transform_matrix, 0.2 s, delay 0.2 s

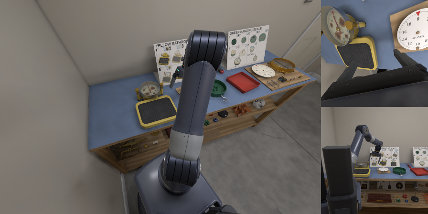R 449 -281 142, 1 33 -95, -6 -94 -33, 110. Base. Camera 6 114 675, 53 -31 -79, -51 -86 0
matrix: 0.998 -0.059 0.008 0.449 -0.059 -0.944 0.326 -0.281 -0.012 -0.325 -0.946 0.142; gripper: 0.110
base: 0.000 0.000 0.000

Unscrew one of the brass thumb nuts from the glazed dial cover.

matrix: 0.987 -0.162 -0.022 0.535 -0.160 -0.985 0.070 -0.245 -0.033 -0.066 -0.997 0.158
